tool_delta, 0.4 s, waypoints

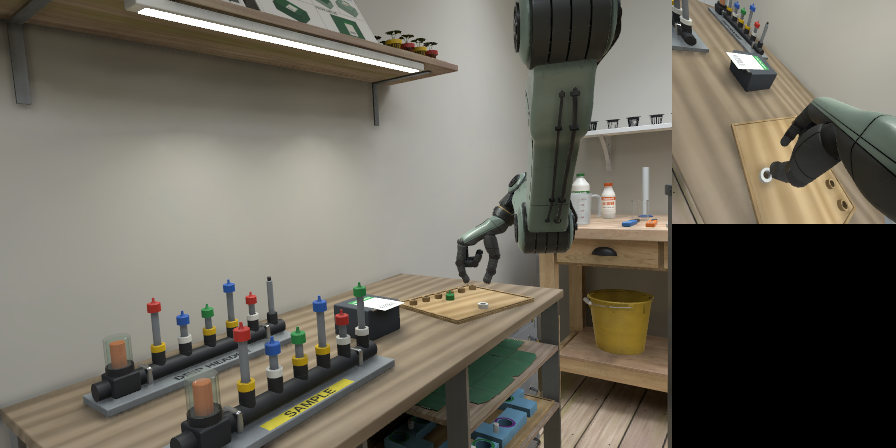R 353 284 1259, -6 100 -8, -97 -4 26, 18, tips 20 30 149, 20 82 150, 8 52 90, -14 49 80. Base. Camera 378, -1 10 100, 100 6 0

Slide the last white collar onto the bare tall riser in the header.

R488485535501500499499t500500500i500499500m500500500r500500499 B500500500
